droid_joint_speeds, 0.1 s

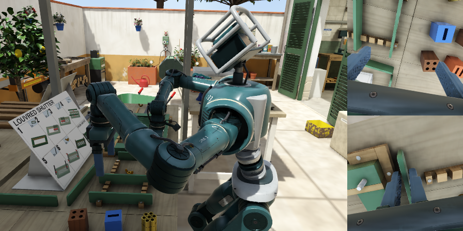R joints 98 9 -102 109 94 -77 83, 335 35 44, 0 1 -100, -26 97 0, 15. L joints 103 78 -82 111 -80 108 -130, 375 382 186, 0 0 -100, -27 96 0, 110. Torso joints 352. Base. Camera 9 951 569, 25 -91 -34, -96 -28 3

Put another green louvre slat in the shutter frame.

[0.00, 0.00, 0.00, 0.00, 0.00, 0.00, 0.00, 1.00, 0.00, 0.00, 0.00, 0.00, 0.00, 0.00, 0.00, 0.00, 0.000, 0.000, 0.000, 0.00]
